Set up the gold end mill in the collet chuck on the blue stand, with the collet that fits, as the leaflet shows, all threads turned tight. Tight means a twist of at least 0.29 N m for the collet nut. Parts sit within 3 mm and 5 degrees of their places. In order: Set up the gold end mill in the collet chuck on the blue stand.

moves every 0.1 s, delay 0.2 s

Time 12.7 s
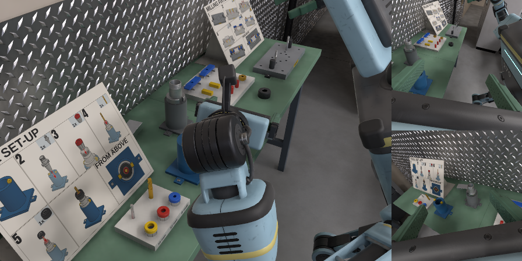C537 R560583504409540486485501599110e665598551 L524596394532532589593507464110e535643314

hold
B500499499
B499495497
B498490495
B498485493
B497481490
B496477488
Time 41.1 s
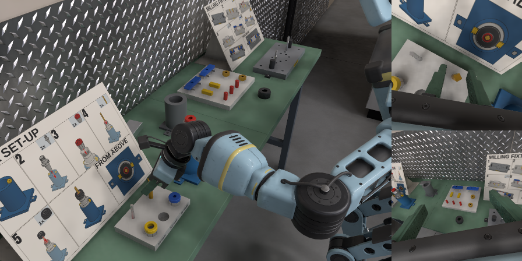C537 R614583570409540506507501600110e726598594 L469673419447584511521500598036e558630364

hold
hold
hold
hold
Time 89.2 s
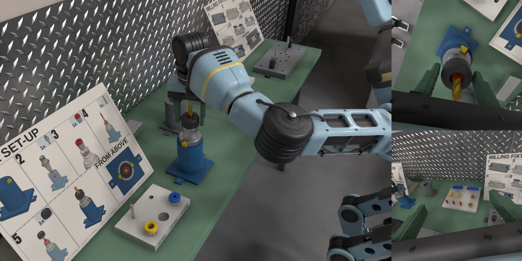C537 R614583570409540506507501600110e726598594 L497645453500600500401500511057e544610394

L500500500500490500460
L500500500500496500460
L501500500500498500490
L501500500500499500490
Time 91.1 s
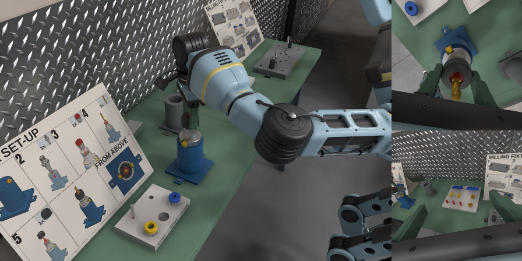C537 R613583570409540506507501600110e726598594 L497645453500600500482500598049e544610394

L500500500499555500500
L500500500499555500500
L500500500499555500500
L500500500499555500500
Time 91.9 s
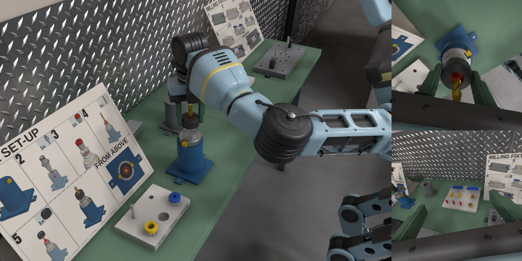C537 R613583570409540506507501600110e726598594 L497645453500600500599500511049e544610394

L500500500500555500500
L501500500500555501500
L501500500500555500500
L501500500500555500500
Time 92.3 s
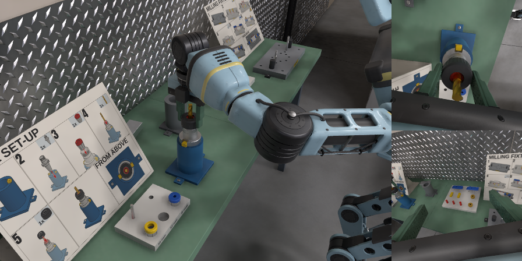C537 R614583570409540506507501600110e726598594 L497645453500600500576500435049e544610394

L501500500500554500500
L501500500500547500500
L501500500500539500500
L501500500500529500500
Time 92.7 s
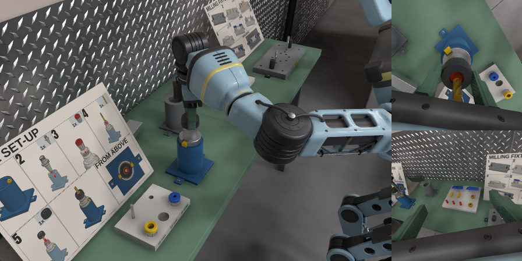C537 R613583570409540506507502600110e726598594 L497645453500600500504500400049e544610394

L500500500500520500500
L500500500500511500500
hold
hold
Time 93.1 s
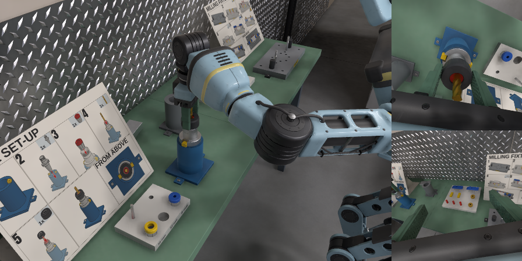C537 R614583570409540506507502600110e726598594 L497645453500600500461500408049e544611394

L500500500500502500531
hold
hold
hold
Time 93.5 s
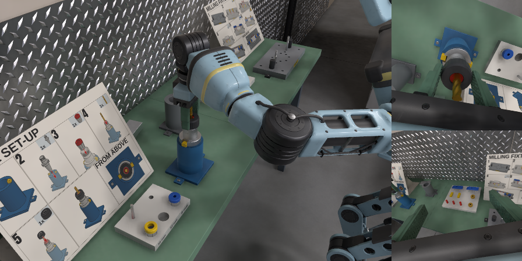C537 R614583570409540506507501600110e726598594 L497645453500600500458500409057e544611394

L500499500
L500494500
L499488500500500501500
L499479501501500504500e501489498
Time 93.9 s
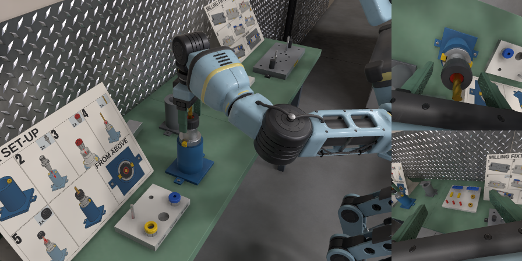C537 R614583570409540506507501600110e726598594 L497645453500600500457500410080e544611394

L499472501503500508500e504486492
L501465499504500512500
L505462498505500514500
L511465497505500514500
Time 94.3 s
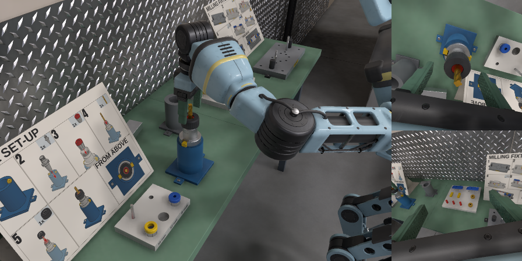C537 R613583571409540506507501600110e726598594 L497637453494600502457499410080e544606393

L515472495504500513500
L516478494503500511500
L515482495503500508500
L511488497502500505500
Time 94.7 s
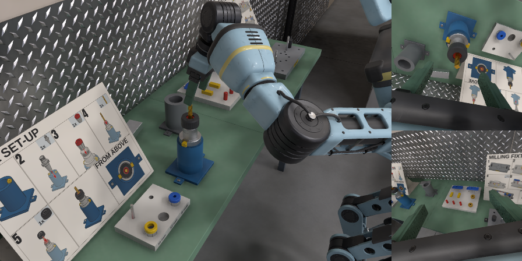C537 R614583570409540506507502600110e726598594 L501622452473596509457496410080e548603384

L507492498501500503500
L504497499
hold
hold
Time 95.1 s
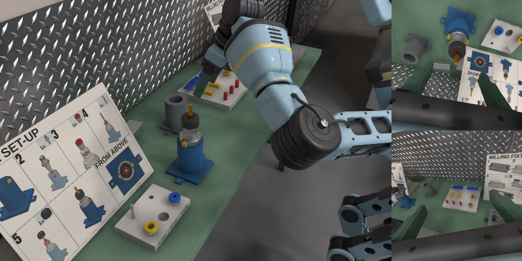C537 R614583570409540506507502600110e726598594 L506616450464593512458495409080e550602380

hold
hold
hold
hold
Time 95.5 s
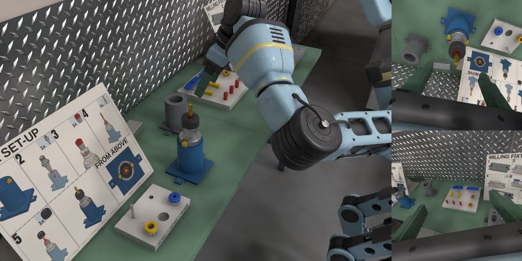C537 R614583570409540506507502600110e726598594 L507616450464593512458495409080e550602379

hold
hold
hold
hold
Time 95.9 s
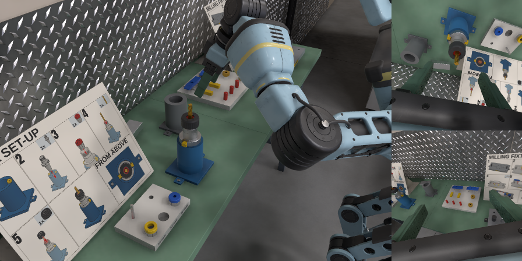C537 R614583570409540506507501600110e726598594 L507616450464593512458495409080e550602379

done
